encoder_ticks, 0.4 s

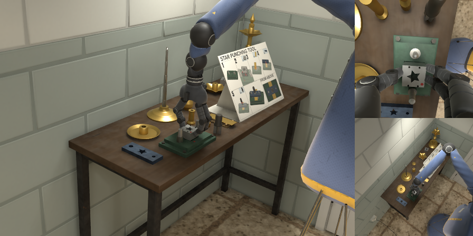R joints 115 13 -129 111 -52 11 -2, 681 4 66, 0 1 -100, -100 -9 0, 50, tips 0 -36 176, 15 36 178, -15 36 178. Torso joints 680. Base. Camera -216 1115 741, 60 -69 -41, -74 -67 6
3352,2200,585,3309,1460,2176,2027,50,0,-36,176,15,36,178,-15,36,178,680,0,0,2048

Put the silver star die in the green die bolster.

3346,2201,583,3308,1462,2169,2026,35,0,-9,167,15,13,172,-15,13,172,680,0,0,2048
